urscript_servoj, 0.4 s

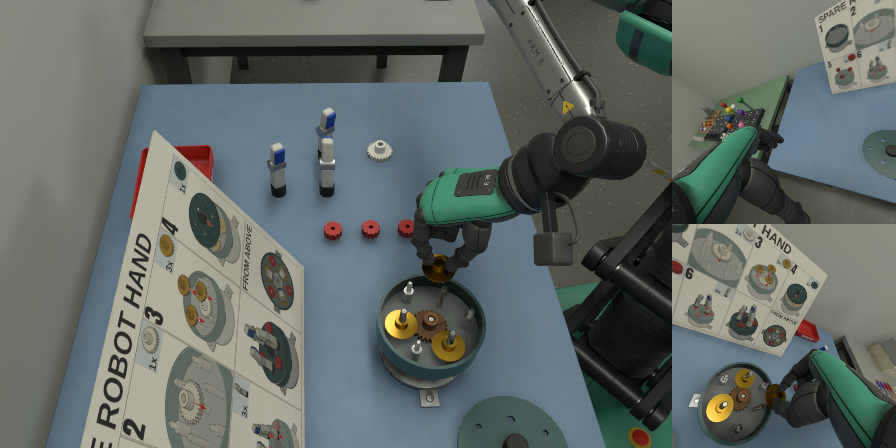R joints 128 41 -114 113 78 -101 128, 500 -192 148, 0 0 -100, 47 -88 0, 2, tips 15 34 124, 16 59 126, 6 44 63, -10 41 57, -21 41 51. L joints 86 49 -50 112 59 -98 50, 543 179 242, 0 0 -100, -100 0 0, 96, tips 15 12 123, 21 -106 124, 4 -106 125, -12 -107 122, -28 -104 102. Torso joints 194. Base. Camera 849 8 686, -42 -46 -78, -75 66 2
servoj([2.2355, 0.7125, -1.9902, 1.9760, 1.3660, -1.7567, 2.2420]) # right
rq_move(249) # right
set_thumb([0.015, 0.034, 0.124]) # right
set_index([0.016, 0.059, 0.126]) # right
set_middle([0.006, 0.044, 0.063]) # right
set_ring([-0.010, 0.041, 0.057]) # right
set_little([-0.021, 0.041, 0.051]) # right
servoj([1.5034, 0.8471, -0.8793, 1.9530, 1.0384, -1.7119, 0.8648]) # left
rq_move(0) # left
set_thumb([0.015, 0.012, 0.123]) # left
set_index([0.021, -0.106, 0.124]) # left
set_middle([0.004, -0.106, 0.125]) # left
set_ring([-0.012, -0.107, 0.122]) # left
set_little([-0.028, -0.104, 0.102]) # left
set_torso([0.194])
set_base([0.000, 0.000, 0.0000])

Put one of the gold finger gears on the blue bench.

servoj([2.2829, 1.1881, -2.0540, 2.1593, 1.0827, -1.3563, 1.4545]) # right
rq_move(255) # right
set_thumb([0.016, 0.045, 0.121]) # right
set_index([0.017, 0.048, 0.122]) # right
set_middle([0.006, 0.045, 0.063]) # right
set_ring([-0.010, 0.044, 0.056]) # right
set_little([-0.021, 0.042, 0.051]) # right
servoj([1.5020, 0.8488, -0.8790, 1.9535, 1.0389, -1.7111, 0.8641]) # left
set_base([0.000, 0.000, 0.0002])
